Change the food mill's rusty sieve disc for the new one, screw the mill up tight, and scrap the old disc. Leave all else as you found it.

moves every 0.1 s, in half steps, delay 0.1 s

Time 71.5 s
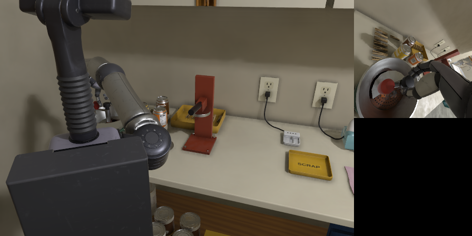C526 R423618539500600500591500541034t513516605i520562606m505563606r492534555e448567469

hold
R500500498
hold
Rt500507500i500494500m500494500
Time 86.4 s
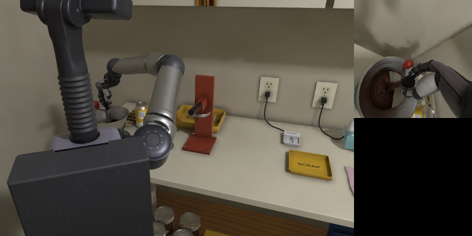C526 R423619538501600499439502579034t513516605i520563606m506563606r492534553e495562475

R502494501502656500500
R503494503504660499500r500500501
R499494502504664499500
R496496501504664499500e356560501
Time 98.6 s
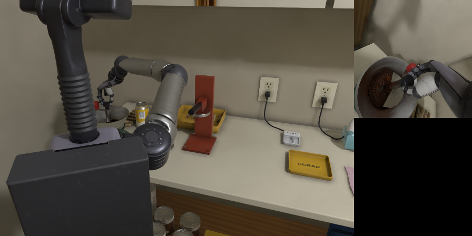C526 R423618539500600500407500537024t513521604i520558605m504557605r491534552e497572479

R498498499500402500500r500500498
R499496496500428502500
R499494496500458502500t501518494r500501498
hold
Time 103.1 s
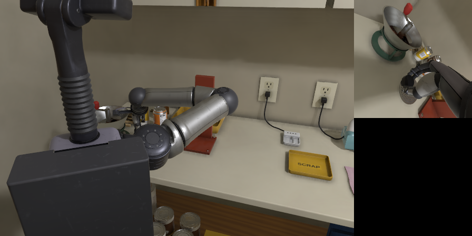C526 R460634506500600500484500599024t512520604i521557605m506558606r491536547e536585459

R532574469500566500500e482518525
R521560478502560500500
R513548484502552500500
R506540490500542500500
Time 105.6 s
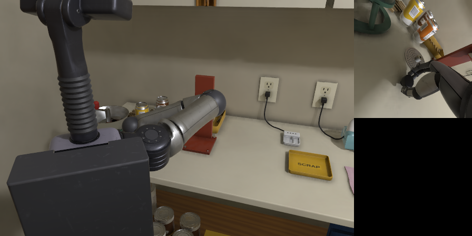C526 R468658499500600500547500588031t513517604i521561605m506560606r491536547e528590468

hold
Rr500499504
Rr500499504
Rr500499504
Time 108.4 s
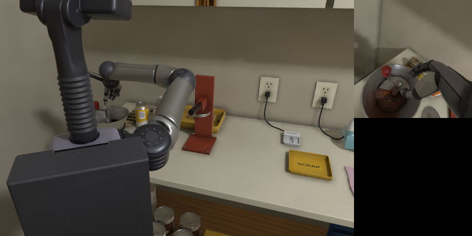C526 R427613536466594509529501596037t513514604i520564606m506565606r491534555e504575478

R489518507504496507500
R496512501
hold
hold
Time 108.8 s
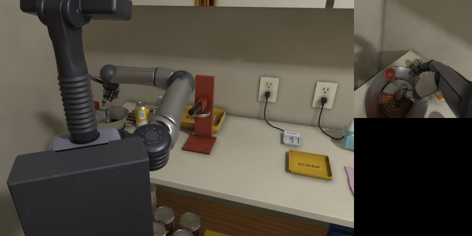C526 R424616539461592510526500597037t513514604i520564606m506565606r491534555e504577479

hold
hold
R497514497
R497532497
R497550497
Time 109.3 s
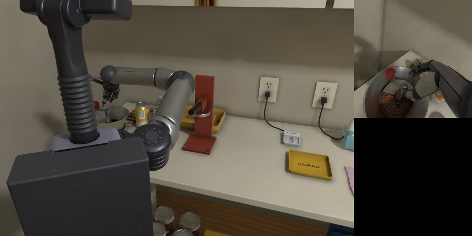C526 R424617539461592511526500597037t513514604i520564606m506565606r491534555e504577479

R497556497
R500554498
R500546498
R499530496
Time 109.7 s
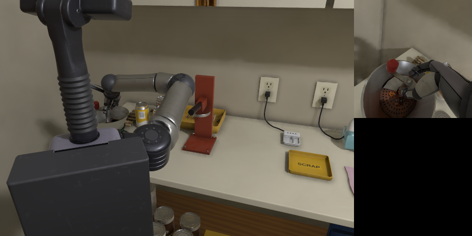C526 R424626539461592511526500597037t513514604i520564606m506565606r491534555e504580480

hold
R497504497
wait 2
Rt500505500i500494500m500494499
hold
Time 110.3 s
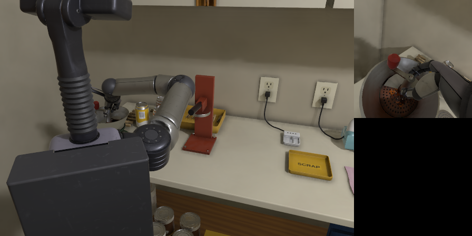C526 R424629538461592511526500597037t513514604i520564606m506565606r491534555e504581480

Rt500505500i500494500m500494500
Rt500504500i500494500m500495500
Rt500504500i500494500m500495500
Rt499504500i500494500m500495500
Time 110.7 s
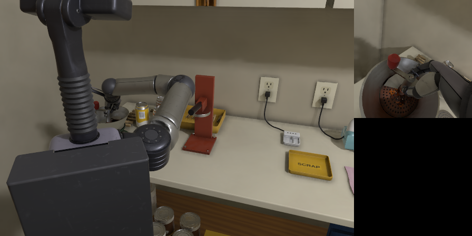C526 R424629538461592511526500597025t513520605i520557606m506557605r491534555e504581480

Rt499505500i500494500m500495500
Rt500505500i500499500m500495500
Rt500499500m500495500
Rt501507498i499494498m500497498
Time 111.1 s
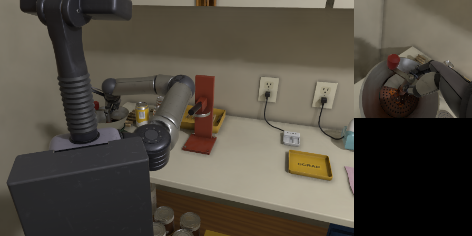C526 R424629538461592511526500597016t512523605i520552606m506552606r491534555e504581480

Rt501513496i499490497m499495497r500500498
Rt501514496
R498490499r500500498
R498478499r500500498e502500500
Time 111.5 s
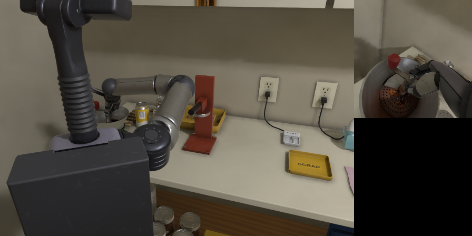C526 R424629538461592511526500597014t512524604i521551606m505551605r491534553e504581480

R498458499r500500498
R499436496m500495498r500500498
R499416496t503514496i498491497r500500498
R499402496t503516495i497490497m500494497r500501498
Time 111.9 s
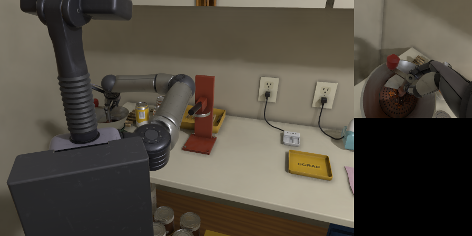C526 R424624539461592511526500597014t512524604i521551606m505551605r491534551e504580480

R500398498t503514496i498491497m500494498r500501498
R499406496499498502500t502516495i498490496m500494497r500501498e498472490
R505424486498496507500t502518495i498489496m500493497r500501498
R514446472497492511500
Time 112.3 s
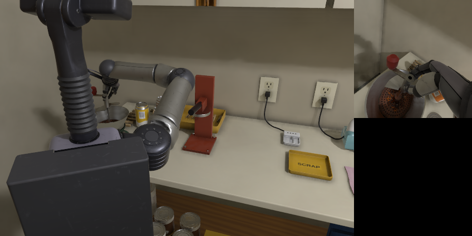C526 R424609539461591510526500597014t512524604i521551606m505551605r491535549e503574478

R527466450497490513500
R537482427497488513500t503518494
R546498404495486514500
R556508385495486514500e603532450
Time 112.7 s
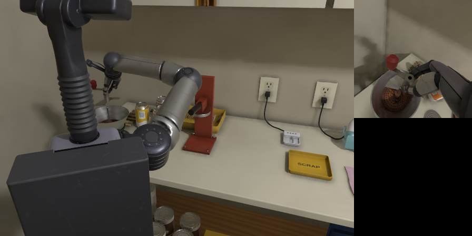C526 R427603532455589507521503598014t512524605i521551606m505551605r491536547e510573475

R561524373494484516500
R563540371494484518500
R559560382492482518500
R549580399491480521500
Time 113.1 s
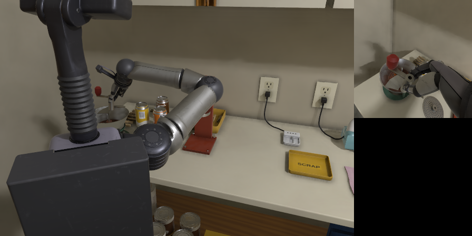C526 R436605514447585501513507599014t513524604i521551606m505551605r491536547e527579466

R537598425491480521500
R523610451493482520500
R513614470492484516500
R506610484493486514500
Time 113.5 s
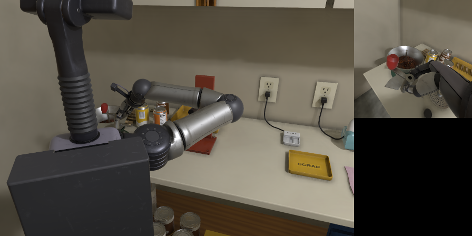C526 R443619501438578491501512599014t513524604i521551606m505551605r491536547e540590454

R502598493495488512500
R501584498497490511500
R500570498498492509500
R500556498498494507500
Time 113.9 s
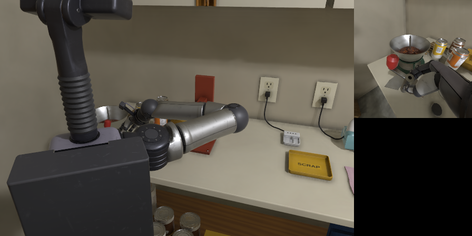C526 R444634499434574485494515599014t513524604i521551606m505551605r491536547e543595451

R500540498
hold
hold
hold
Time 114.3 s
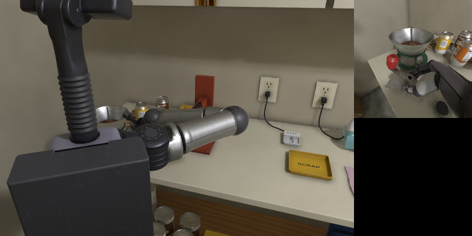C526 R444643499432571482490516598014t513524604i521551606m505551605r491536547e543597451

hold
hold
R498510500502500501500
R500522500504500501500
R500532500504500501500
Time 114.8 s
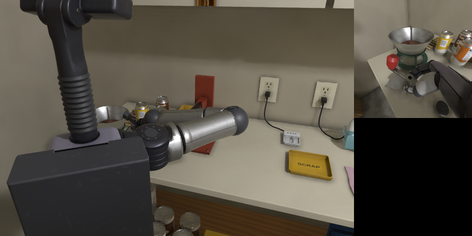C526 R444644499432571482490516598014t513524604i521551606m505551605r491536547e543597451

R500534498
R498530499
R498524499
hold
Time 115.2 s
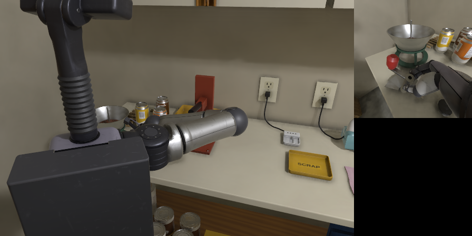C526 R444649499432571483490514599014t513524604i521551606m505551605r491536547e543598452

hold
R500502498
hold
hold
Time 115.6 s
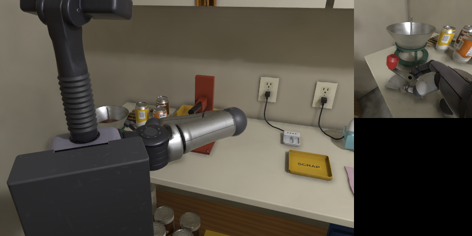C526 R444651499432571483490514599014t513524604i521551606m505551605r491536547e542599452

hold
Rt501509498i499494498m500497499
Rt501500500i500500501m500499500
Rt500499500i500502500m500502500
Rt500498500i500502500m500503500
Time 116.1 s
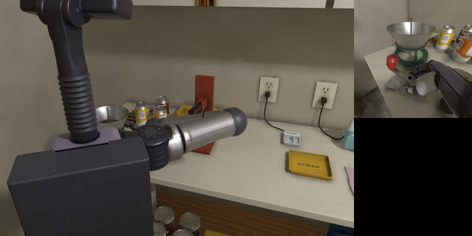C526 R444651499432571483490514599015t513524605i521552606m505551605r491536547e542599452

Rt500497500i500503499m500504500
Rt500493500i500509499m500508500r500499502
R498498500t500492500i499511499m500509500r500499504
Rt500495500i499508500m500507500r500499504
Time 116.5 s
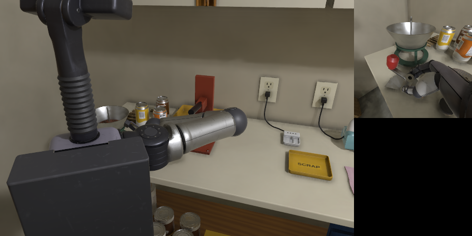C526 R444651499432571483490514599024t513520605i521556606m505556605r491536548e542599452

Rm500504500r500499505
Rr500499504
hold
Ri500499500r500500502
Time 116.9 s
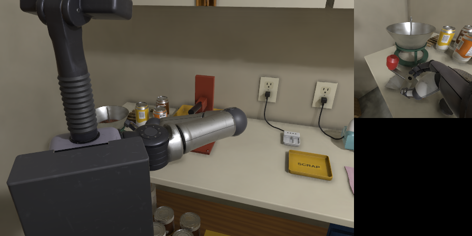C526 R444651499432571483490514599036t512515605i520564606m505563605r491534554e542599452

hold
hold
R500496498
hold
R502486501
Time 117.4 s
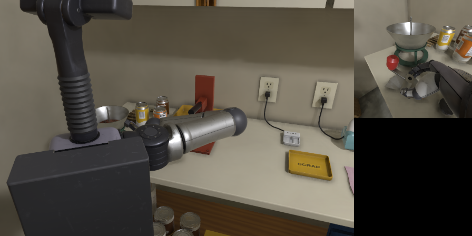C526 R444651499432571483490514599036t512515605i520563606m505564605r491534555e542598452

R505474503
R510454508502500500500
R515434511501502498500
R517412518502508493500
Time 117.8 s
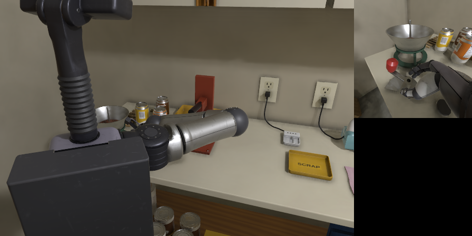C526 R445648500432571483490514599036t513515605i520563606m505564605r491534555e543598451

R515392527505514486500
R502384543506520482500
R486384559507524478500e464458554
R463396577507524478500e438446581
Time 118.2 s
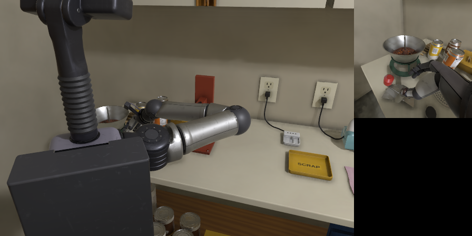C526 R448633504435575489497512599036t513515605i520563606m505564605r491534555e544595450

R440412591507526478500e415438597
R424430599505524480500e397436600
R415448599506520482500e389442592
R418464593506516484500e389454577
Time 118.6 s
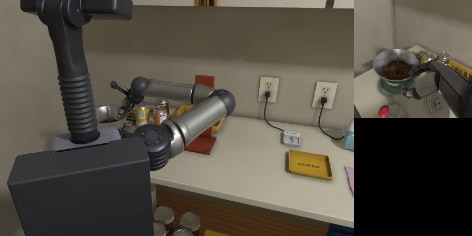C526 R443619516443582498510509599036t513515605i520563606m505564605r491534555e532586464

R424476585505514486500e394464563
R433486572507516486500e401474551
R443498562507516486500
R455510544507516486500
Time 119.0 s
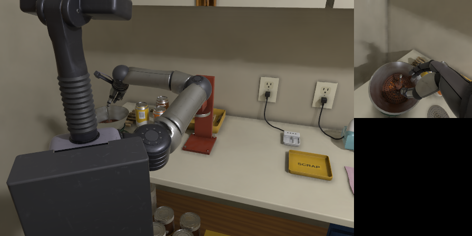C526 R429613532451587506520505598036t513515605i520563606m505564605r491534555e515579475

R472520528506514490500
R484522512504510493500
hold
hold
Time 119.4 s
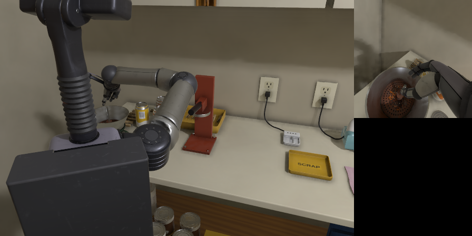C526 R424616538458590512528500596036t513515605i520563606m505564605r491534555e505578479

hold
hold
hold
hold
R500512498
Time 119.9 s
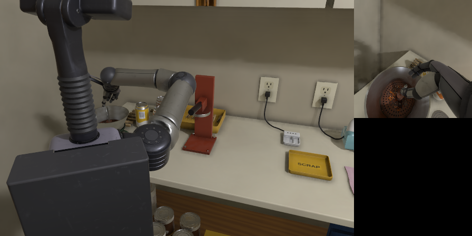C526 R423617538458590513529500596036t513515605i520563606m505564605r491534555e504578479

R500530498
R500552498
R498566499
R497574497
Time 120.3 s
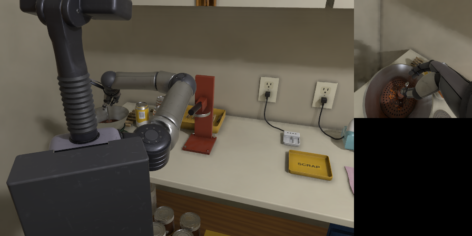C526 R424622538458590513529500596036t513515605i520563606m505564605r491534555e505579479

R497576497
R499570496e500534508
R499564496
R500550498
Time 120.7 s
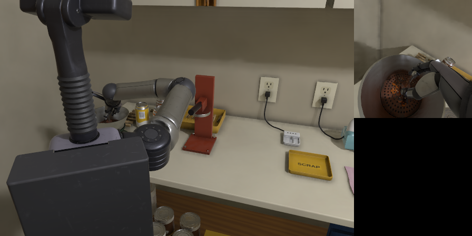C526 R423634538458590513529500596036t513515605i520563606m505564605r491534555e504583481

R500540498
R498526499
hold
hold
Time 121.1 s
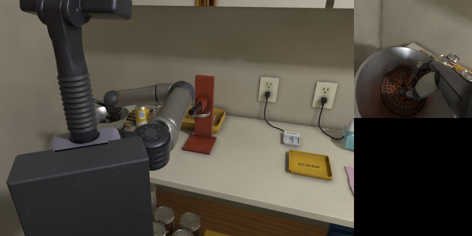C526 R424640539458590513529500596036t513515605i520563606m505564605r491534555e504587481

hold
hold
R499498496t500505500i500495500m500496500
Rt500506500i500494500m500495500
Rt500506500i500494500m500495500
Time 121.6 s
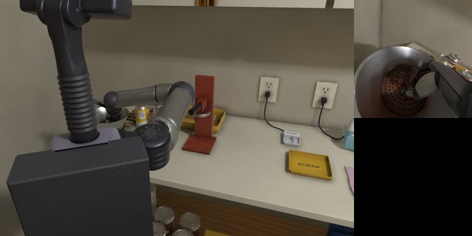C526 R423641538458590513529500596032t513517605i520561606m505562605r491534555e504587481

Rt500505500i500494500m500495500
Rt500505500i500494500m500495500
Rt500500499i500493500m500495500
Ri500498499m500495500
